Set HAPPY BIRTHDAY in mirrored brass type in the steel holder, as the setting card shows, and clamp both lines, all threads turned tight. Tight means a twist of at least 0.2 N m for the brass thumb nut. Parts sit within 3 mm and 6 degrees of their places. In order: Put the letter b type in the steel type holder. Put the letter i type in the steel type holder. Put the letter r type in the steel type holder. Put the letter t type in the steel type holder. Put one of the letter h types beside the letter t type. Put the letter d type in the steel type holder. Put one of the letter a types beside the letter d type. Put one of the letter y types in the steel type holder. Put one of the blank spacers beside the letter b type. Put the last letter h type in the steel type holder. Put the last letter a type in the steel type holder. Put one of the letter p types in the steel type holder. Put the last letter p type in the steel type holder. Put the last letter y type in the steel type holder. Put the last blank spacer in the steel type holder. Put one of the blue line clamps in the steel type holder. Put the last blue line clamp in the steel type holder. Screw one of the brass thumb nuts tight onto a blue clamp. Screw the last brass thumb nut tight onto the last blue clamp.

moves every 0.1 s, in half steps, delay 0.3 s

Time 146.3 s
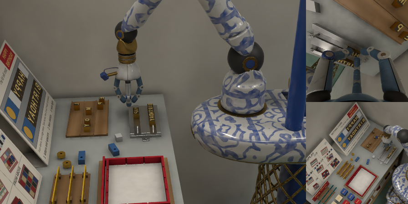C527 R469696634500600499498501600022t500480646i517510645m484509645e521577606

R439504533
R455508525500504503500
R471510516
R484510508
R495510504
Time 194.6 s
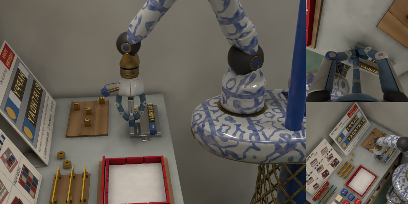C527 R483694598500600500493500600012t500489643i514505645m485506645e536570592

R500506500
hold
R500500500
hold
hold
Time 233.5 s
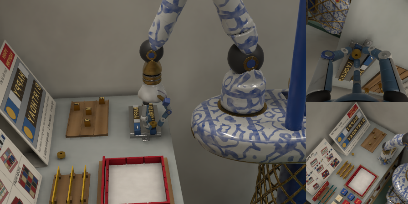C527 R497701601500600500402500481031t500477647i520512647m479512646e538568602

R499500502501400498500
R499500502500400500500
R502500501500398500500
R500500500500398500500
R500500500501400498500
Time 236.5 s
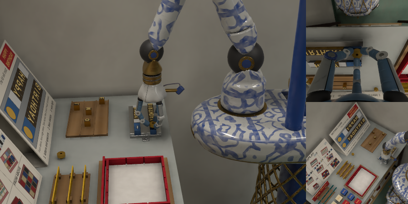C527 R497701601500600500430500428020t500482647i516509646m484508646e537568606

R498498496499602502500
R498498496499600502500
R498498496500600500500i490494495
R498498496500602500500
R498498496502602501500
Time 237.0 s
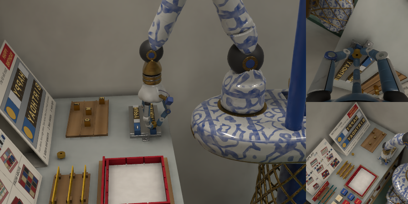C527 R497702601500600500402500518020t500482647i515509646m483508646e537568601

R497498498502600501500
R497498498499600502500
R497498498499602502500
R498498499500602500500
R500498497500600500500
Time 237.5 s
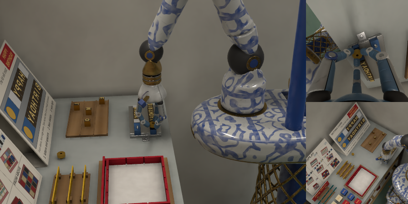C527 R497702601500600500461500592020t500483647i515510647m483509646e538568596

R500498497500600500500
R500498497500600500500t500508496i489491494m511493494e503506468
R500498497500602500500
R500498497500602500500t500506497i491494496m508494496
R500498497501600498500t500502499i496498499m502498499
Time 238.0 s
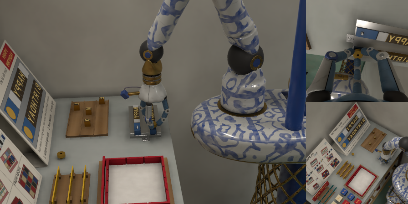C527 R497702601500600500546500589020t500484646i516510647m485511646e538569590

R500498497501586498500t500499500i499501500m499500500
R500498497500514500500t500499500i500501499m498501500
R501500498500438500500t500498500i499501499m497501500
R502500501500404500500t500497500i500501499m497501500
R500500500500398500500t500496500i502501499m496502500
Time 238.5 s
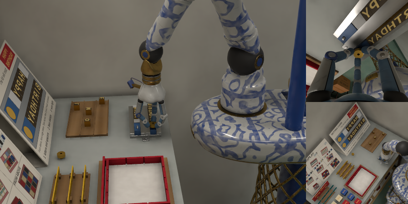C527 R497701601500600500592500539023t500483647i520511648m484511646e538570584

R500500500500398500500i503501499m498501500
R500500500500398500500t500497500
R502500501500398500500i500499500
R502500501500400500500t500498500m499499500
R499498502498400499500
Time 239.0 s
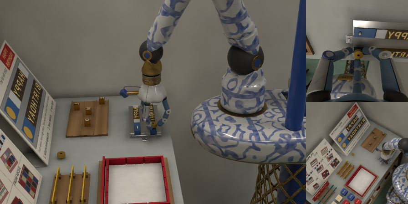C527 R497701601500600501521500598031t500478647i521513647m481513646e538569591

R499498502498398499500
R500500500500398500500
R502500501500400500500
R500500500500400500500
R499500502500398500500
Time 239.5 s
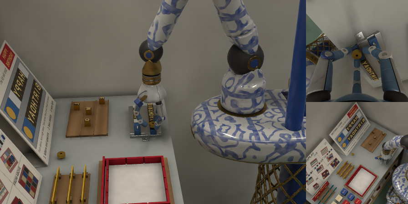C527 R497701601500600500430500571031t500477647i521512647m480512646e538568597

R499500502500398500500
R500498500500400500500
R500498500500400500500
R502500501501400498500
R502500501501398498500
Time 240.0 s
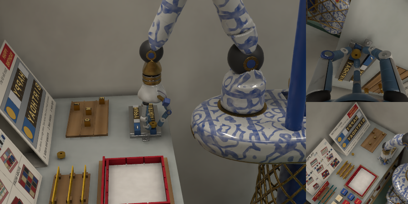C527 R497701601499600500404500472031t500476647i521512647m480512646e538568602

R500500500498398499500
R499500502498400499500
R499500502500400500500
R500500500500400500500
R500500500500398500500
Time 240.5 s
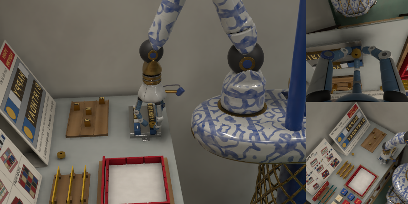C527 R497701601500600500461500408031t500476647i521512647m480512646e537568607

R500500500500398500500
R502500501501400498500
R502500501501400498500
R500500500500400500500t500503500i497498500m502499501
R500500500500398500500t500505500i495497500m503498501
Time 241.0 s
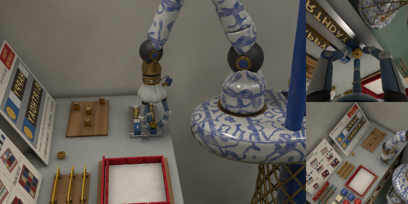C527 R497701601500600500563500422031t500476647i521512647m480512646e537569612

R500500500498406499500t500505500m504498500
R499500502498444499500t500505500i495497500m505497500
R499500502500482500500t500505500i499499500m505497500
Rt500501500i498498499m503499499
Rt500504498i493495496m507497496
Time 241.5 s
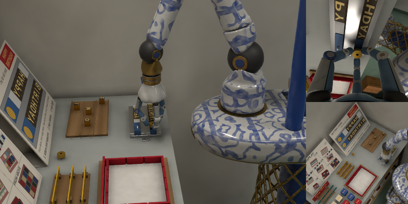C527 R497701601500600500599500486022t500482647i516510647m483510647e536569618

R502500501500508500500t500507496i489492494m510495494
R502500501500546500500t500511494i485490491m515492491
R500498500500586500500t500511494i484491491
R500498500502604501500t500512494i483491491m516491492
R501498498502606501500t500514493i481490489m517490490
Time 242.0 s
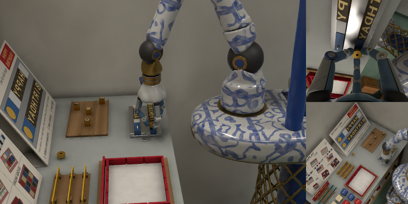C527 R497702601500600500593500462019t500483646i516509646m484509646e536569617

R501498498499606502500t500515492i479488487m519489488
R500498500499606502500t500516492i478488487m520490488
R501498498500606500500
R501498498500608500500
R500498497500608500500
